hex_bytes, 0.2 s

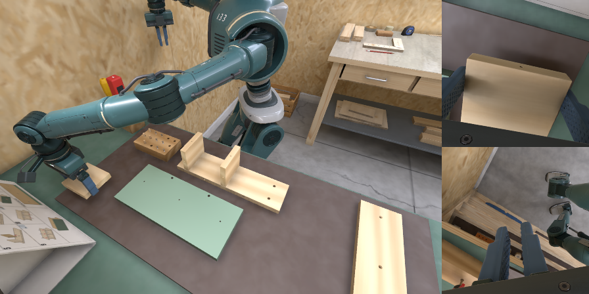R -263 323 1016, 0 100 0, 96 0 29, 14. L -421 504 374, 0 100 0, -89 0 46, 100. Base. Camera 1429, -1 70 72, 100 2 0

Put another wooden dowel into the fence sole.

800800800800800800DF28008008008008008003897D183E8A8
